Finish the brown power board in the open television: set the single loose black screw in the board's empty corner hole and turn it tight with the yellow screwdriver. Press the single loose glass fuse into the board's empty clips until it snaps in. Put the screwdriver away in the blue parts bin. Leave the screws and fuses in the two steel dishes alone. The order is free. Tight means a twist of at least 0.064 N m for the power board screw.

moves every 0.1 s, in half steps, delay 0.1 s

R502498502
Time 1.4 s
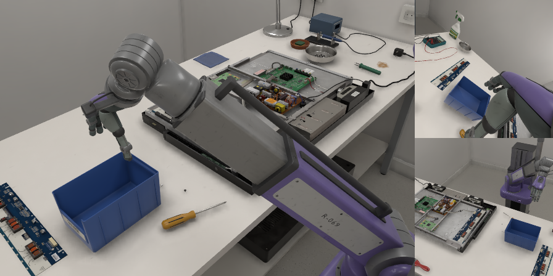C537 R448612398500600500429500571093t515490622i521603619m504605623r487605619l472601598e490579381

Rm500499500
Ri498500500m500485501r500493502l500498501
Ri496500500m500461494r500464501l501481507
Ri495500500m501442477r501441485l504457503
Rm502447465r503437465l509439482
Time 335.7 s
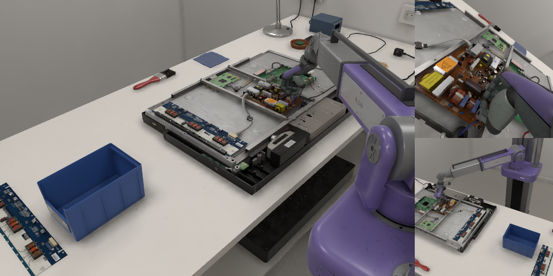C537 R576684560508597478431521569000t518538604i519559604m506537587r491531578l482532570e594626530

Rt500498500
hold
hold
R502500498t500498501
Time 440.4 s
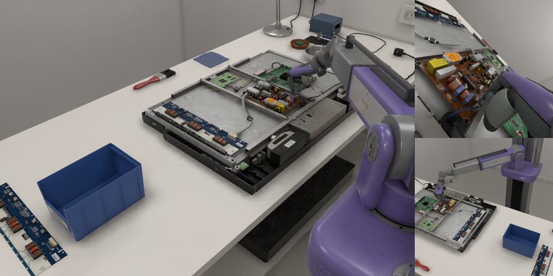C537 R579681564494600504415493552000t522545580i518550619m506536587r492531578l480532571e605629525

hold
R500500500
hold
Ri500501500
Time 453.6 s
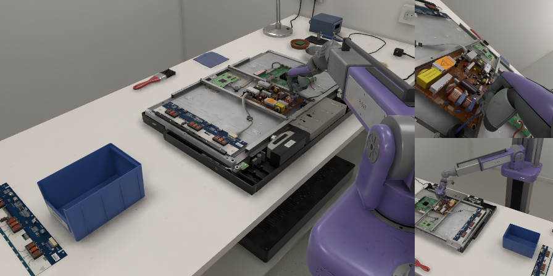C537 R577681562496600503429495570000t522545580i518550619m506536587r492531578l480532571e600628518

R504496501
R505498503
hold
R502500502
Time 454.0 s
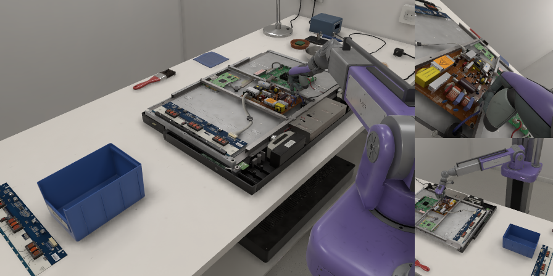C537 R578680563496600503429495571000t522545580i518550619m506536587r492531578l480532571e601627519

R502500502
hold
R500500500
hold
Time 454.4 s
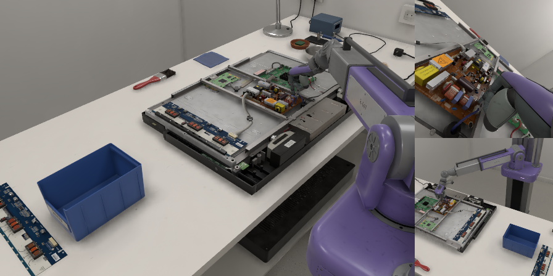C537 R578681563496600503429495571000t522545580i518550619m506536587r492531578l480532571e601628520

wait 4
R500498498
hold
R499498496
hold
hold
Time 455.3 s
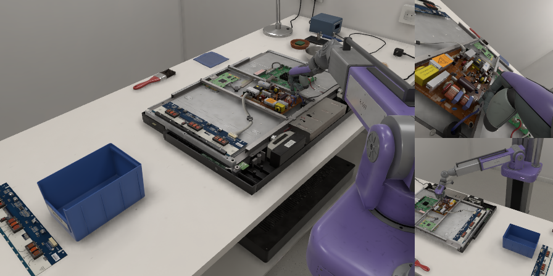C537 R578681563496600503429495570000t522545580i518550619m506536587r492531578l480532571e601628519

hold
hold
R498498498
hold
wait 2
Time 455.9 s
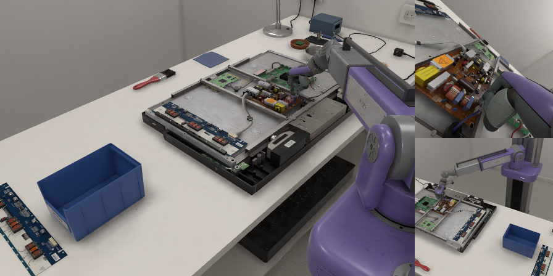C537 R578681563496600503429495570000t522545580i518550619m506536587r492531578l480532571e600628519

hold
R500498498
hold
R498498498
hold
R500500498
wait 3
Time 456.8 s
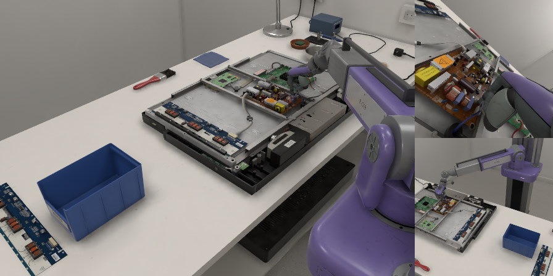C537 R578681563496600503429495570000t522545580i518550619m506536587r492531578l480532571e600628519

hold
hold
hold
hold
R500500500
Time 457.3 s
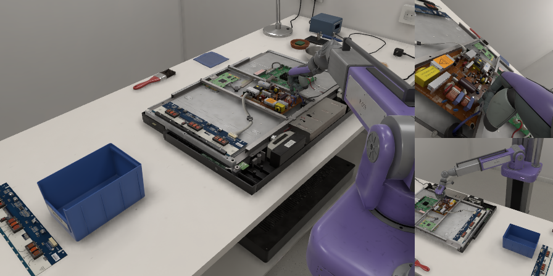C537 R578681563496600503429495570000t522545580i518550619m506536587r492531578l480532571e600628519

R502500500
R502500500
hold
hold
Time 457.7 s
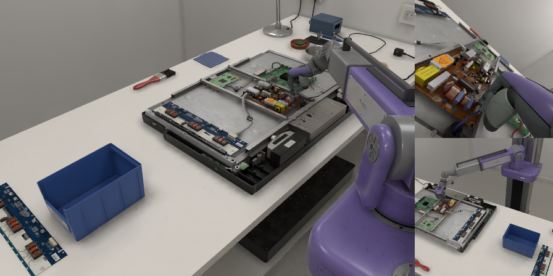C537 R578681563496600503429495571000t522545580i518550619m506536587r492531578l480532571e601628519

hold
hold
hold
hold
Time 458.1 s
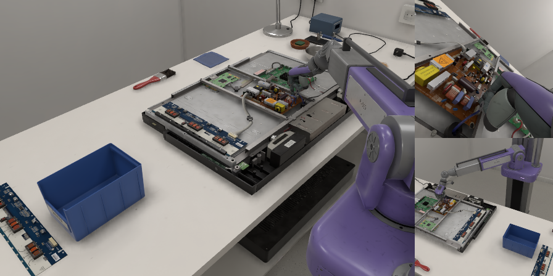C537 R578681563496600503429495571000t522545580i518550619m506536587r492531578l480532571e601628519

R500498498
hold
hold
hold
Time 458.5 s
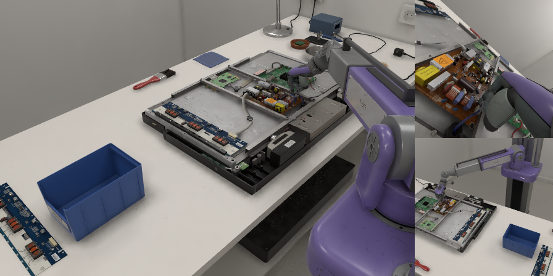C537 R578681563496600503429495570000t522545580i518550619m506536587r492531578l480532571e600628519

hold
hold
R498498498
hold
hold
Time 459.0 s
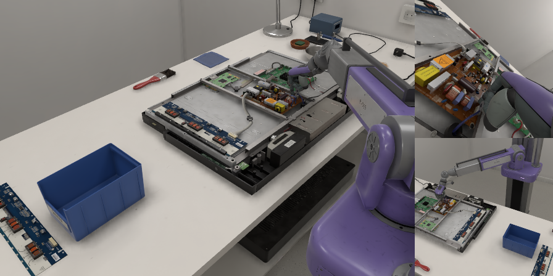C537 R578681563496600503429495570000t522545580i518550619m506536587r492531578l480532571e600628519

hold
hold
hold
hold
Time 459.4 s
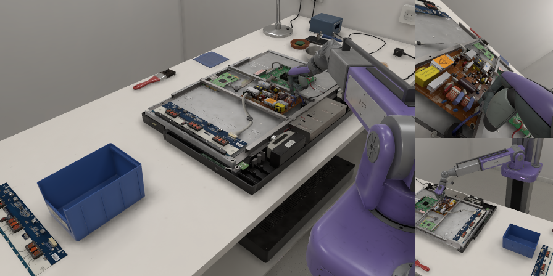C537 R578681563496600503429495570000t522545580i518550619m506536587r492531578l480532571e600628519

hold
hold
Ri500501500
hold
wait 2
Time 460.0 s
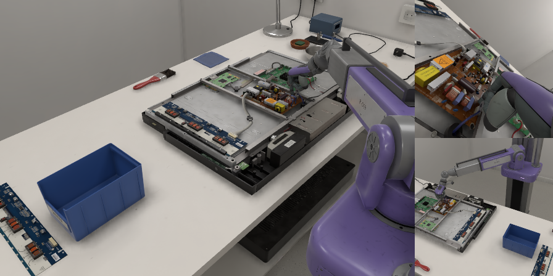C537 R578681563496600503429495570000t522545580i518550619m506536587r492531578l480532571e600628519

hold
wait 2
R502498500
hold
Ri500499500
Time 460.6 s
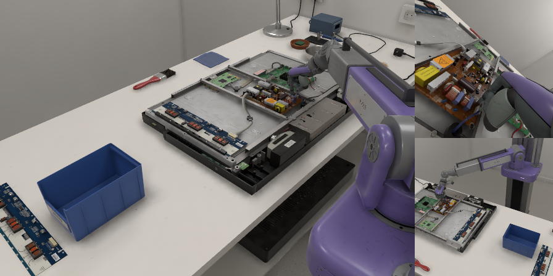C537 R578681563496600503429495571000t522545580i518550619m506536587r492531578l480532571e600628519

hold
hold
hold
hold
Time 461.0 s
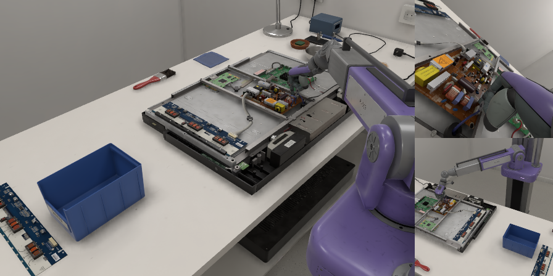C537 R578681563496600503429495570000t522545580i518550619m506536587r492531578l480532571e600628519

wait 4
R500500498
hold
hold
R500498498
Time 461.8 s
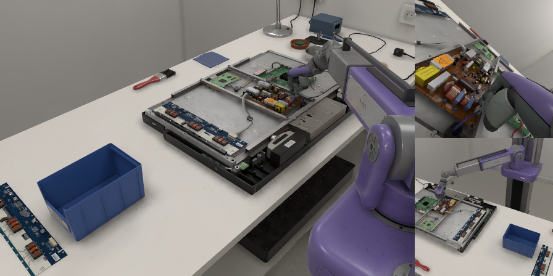C537 R578681563496600503429495571000t522545580i518550619m506536587r492531578l480532571e600628519

hold
hold
hold
hold
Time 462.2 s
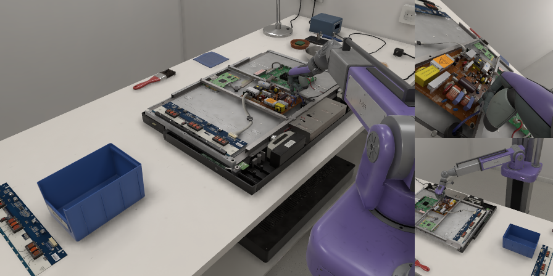C537 R578681563496600503429495570000t522545580i518550619m506536587r492531578l480532571e600628519

hold
hold
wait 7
R500498498
hold
